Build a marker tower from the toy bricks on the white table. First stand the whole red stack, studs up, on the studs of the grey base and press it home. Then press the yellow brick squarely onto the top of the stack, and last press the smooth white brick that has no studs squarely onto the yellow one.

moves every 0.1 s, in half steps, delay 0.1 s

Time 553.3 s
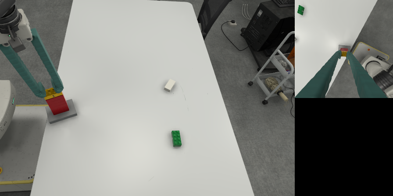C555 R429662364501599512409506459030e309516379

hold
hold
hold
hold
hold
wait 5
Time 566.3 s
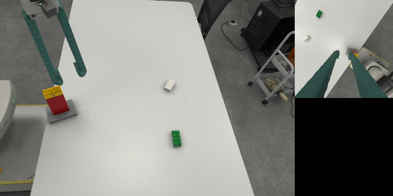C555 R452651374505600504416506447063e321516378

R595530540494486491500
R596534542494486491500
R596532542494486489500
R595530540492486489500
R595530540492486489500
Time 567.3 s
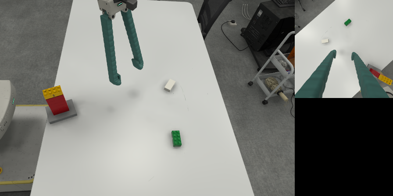C555 R501667395518598491433505426093e362524386

R595530540494486491500
R595530540494486489500
R595530540492486489500
R594530542492486489500
R595532540492484489500
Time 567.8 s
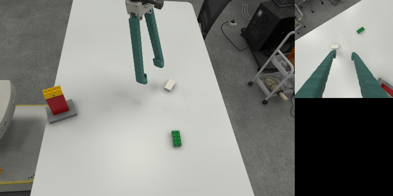C555 R526675406524596486443503418093e381532394

R591532538492484489500
R582534532494486491500
R570536523494490491500
R546536511497492492500
R524532500497494494500
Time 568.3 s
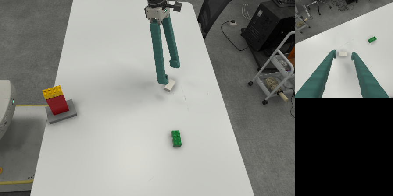C555 R546684413531594483452500412093e396540400

R509518494
hold
hold
hold
hold
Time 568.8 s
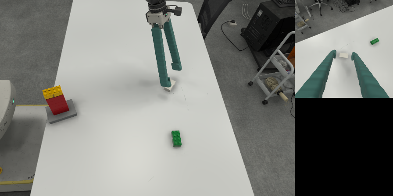C555 R547686413533593483453501412093e397540400

R504522497500500500490
R507544495
R509558493
R509552493
R507544495
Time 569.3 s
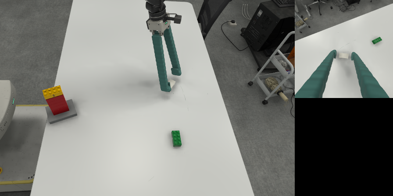C555 R549696411533593483453501412084e401543401

R506534497
R502514498
hold
hold
R500500500
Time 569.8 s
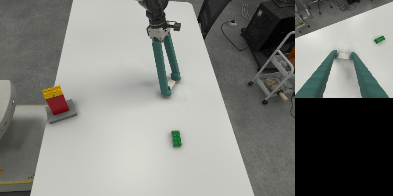C555 R549701411533593483453501412083e403544401

hold
R500500500500500500460
R500500500500500500460
R500500500500500500460
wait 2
R500498500500500500460
R500498500500500500460
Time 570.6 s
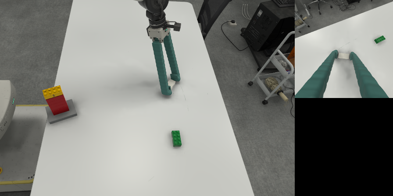C555 R549701411533593483453501412066e403544401

R500500500500500500460
R500500500500500500490
R500500500500500500490
R500500500500500500490
R500500500
hold
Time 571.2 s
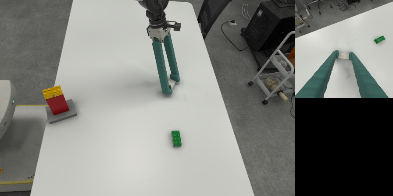C555 R549701411533593483453501412063e403544401

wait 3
R500474500
R495448497500504500500
R476424490500508500500
R452422481500512500500
R427428471500514500500
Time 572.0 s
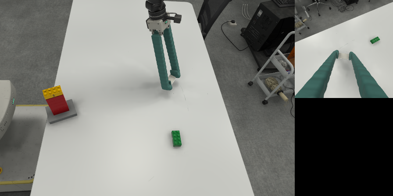C555 R545687409532593482449501414063e395539399

R410446466500514502500
R401460461498514502500
R398464459499514504500
R398466459499516504500
R398468459499516504500
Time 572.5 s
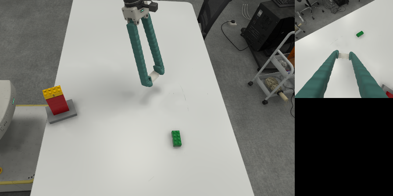C555 R520676399531593479439502421063e372528393

R398468459499516504500
R398468459501516504500
R399466461501516504500
R399466461499514504500
R400466459499514504500
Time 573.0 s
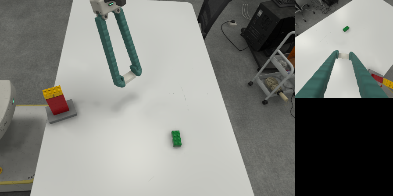C555 R493667389528593475429503429063e348520387

R400468459499516504500
R398466459501516504500
R398466459501516504500
R398466459501514504500
R401468461499514504500
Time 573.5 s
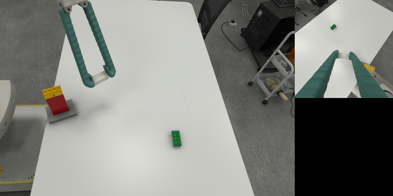C555 R466659378525593473421503439063e322516381

R398466459498516502500
R398468459498516502500
R398468459499514504500
R403474461499514504500
R412488465499514504500
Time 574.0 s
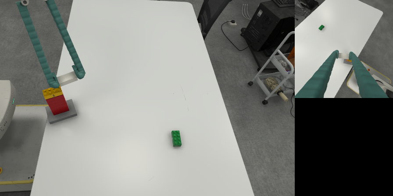C555 R440651368521593470414503449063e297517376

R427506471499514504500
R457524483499510504500
R485532494
R500524500500502502500
hold
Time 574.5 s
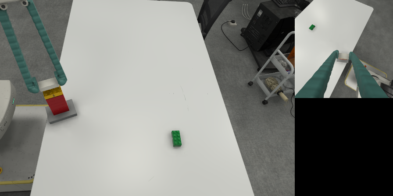C555 R430656364517593468411501455063e291517375

hold
R500500500
hold
R500506500
R502516500
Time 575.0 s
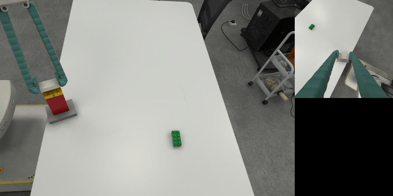C555 R430656364518593469411502455063e291517375

R502522500502500500500
R502520500
R502512500
hold
hold
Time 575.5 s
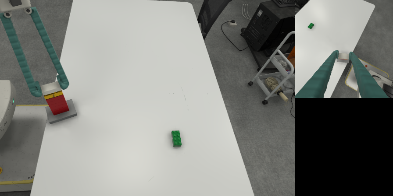C555 R430660364518594469411502455063e293517375

hold
hold
R498500498500498502500
R498502498502498502500
hold
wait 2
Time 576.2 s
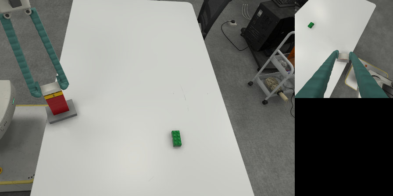C555 R430660364517594471411502454063e293517376

R500500500498500500500
R500500500498500498500
R500502500
R500504500
R500506500
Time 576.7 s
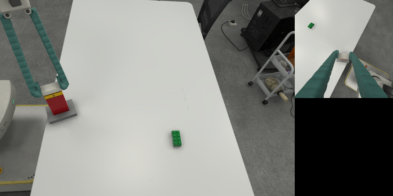C555 R430661364518593469411502454063e292517375

hold
R502506500500502500500
hold
hold
hold
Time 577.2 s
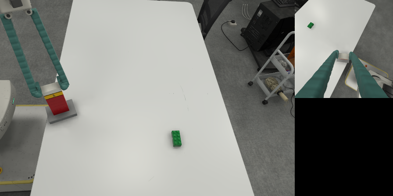C555 R430661364517594469411502455063e293517375

R500506498
R500510498
R500512498
R500514498
hold
hold
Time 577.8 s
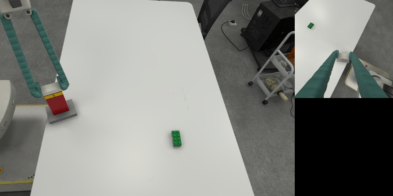C555 R430661364518594470411502455063e293517375

hold
R500508500
R500500500
R500492500
R500484500
R500486500
R500496500
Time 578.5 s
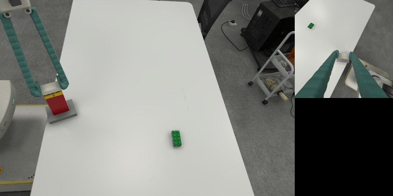C555 R430659364517594470411502455063e292517375

R500506500
R500510500
R500508500
hold
hold
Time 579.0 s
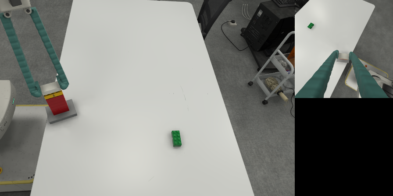C555 R430660364517594469411502455063e293517375

R500480500
R500464500500498500500
R500472500
R500494500
R500518500
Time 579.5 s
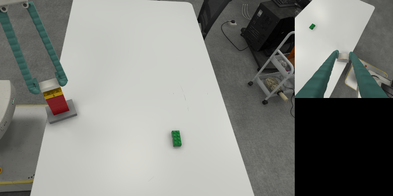C555 R430655364518594470411502454063e291517375

R500534500
R502528500
hold
hold
hold
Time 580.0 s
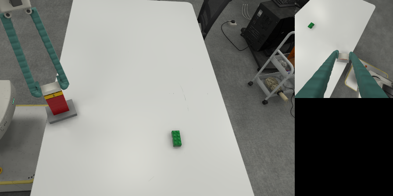C555 R430660364518594470411502454063e293517375

hold
R498480500500502500500
R498462498
R500468498
hold
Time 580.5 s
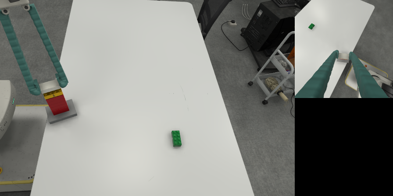C555 R430655364518594470411502455063e291517375

R500516500
R500536502
R500546502
R500542500
R500520500
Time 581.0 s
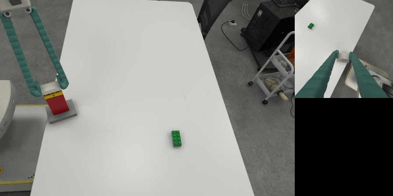C555 R430661364517593469411502455064e294517375

R500510500
hold
R500510498
hold
hold
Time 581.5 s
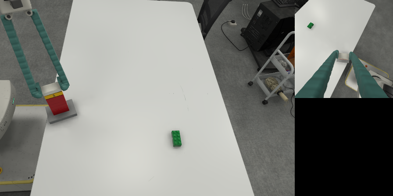C555 R430662364518594469411502455063e293517375

R500506500
R500502500
hold
R500500500
hold
hold
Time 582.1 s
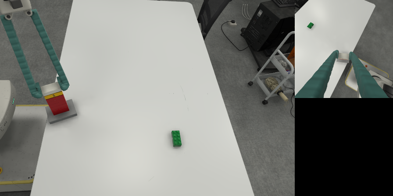C555 R430662364517594469411502455063e294517375

R500500500500500500517
hold
hold
hold
hold
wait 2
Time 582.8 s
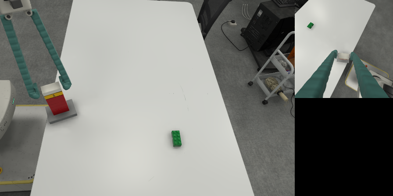C555 R430662364517594469411502455080e294517375

hold
R498502500511500506500
R496504503522500513500
R498504502529500516500
R499504504528500514500
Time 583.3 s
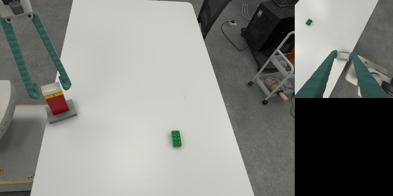C555 R430662364511598482411502455080e297517378

R499506504528500514500
R497504505527500514500
R498504502522500513500
R498502502518500509500
R498502502509500507500
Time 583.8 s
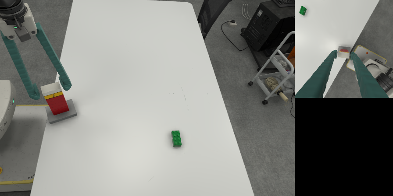C555 R429663365500600506410503456080e309516379

hold
hold
hold
R500500500500500500460
R500500500500500500460
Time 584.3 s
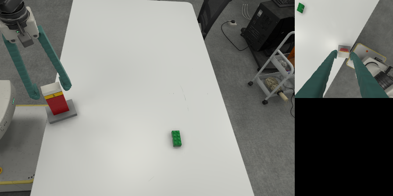C555 R429663366499600507410502456080e311516378

R500500500500500500460
hold
hold
R500500500500500500460
R500500500500500500460
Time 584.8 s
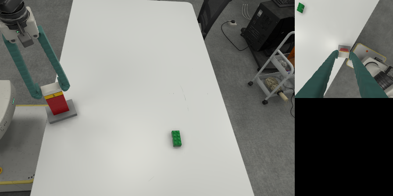C555 R429663366499600507410502456064e311516378

R500500500500500500490
R500500500500500500490
R500500500500500500490
hold
hold
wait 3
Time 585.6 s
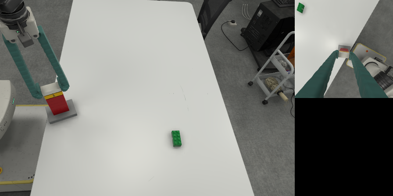C555 R429663366499600507410502456063e311516378

R500494500
R500488500
R500478500491500497500
R500472500486500498500
R498478502488500498500
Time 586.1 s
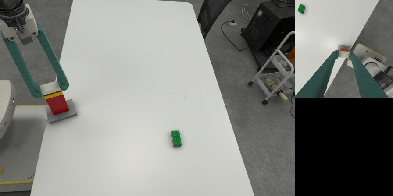C555 R429660365499600503410501456063e307516379

R500496500
R500516500
R500530498
R500526500
hold
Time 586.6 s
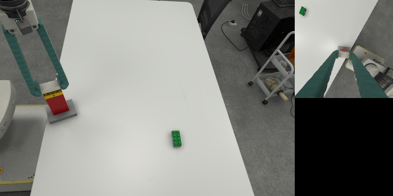C555 R429662366500600500410500456063e308516379

hold
hold
hold
R500494500504500501500
R500490500505500503500
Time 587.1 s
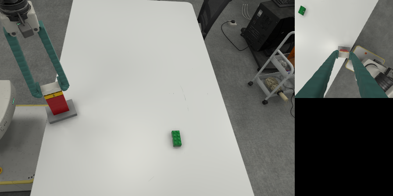C555 R429662366500600500410500455063e308516379

R500498500505500503500
R500508500
R500512500
R500508500
R500508500
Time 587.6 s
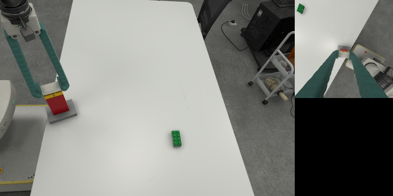C555 R429663366498600502411500455063e310516378

R500508500
R500510500
hold
hold
R500502500
R500494500
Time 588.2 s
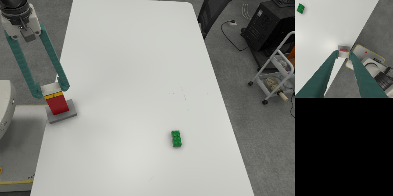C555 R429663366498600502411500455063e310516378

R500472500
R500454500
R498464498
R500490498
R500522500
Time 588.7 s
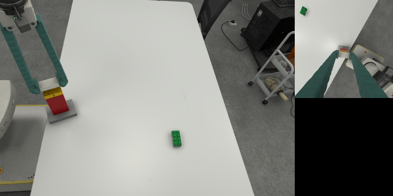C555 R429657366499600502411500455063e308516379

R500542502
R502534502
R500512500
hold
hold
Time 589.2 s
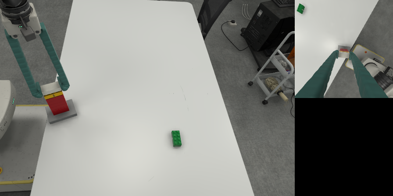C555 R429663366498600502411500455063e310516378

hold
R502476500
R502458500500498500500
R498464500
R500492500
